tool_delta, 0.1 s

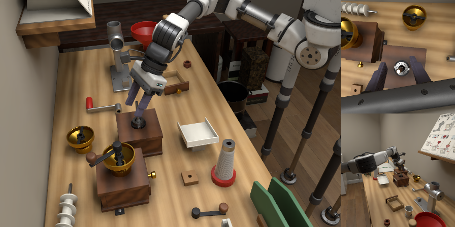R -105 559 672, -43 86 -26, -52 0 85, 48. Camera 714, 0 66 75, 100 0 0

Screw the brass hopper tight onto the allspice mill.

R544498516500504499537
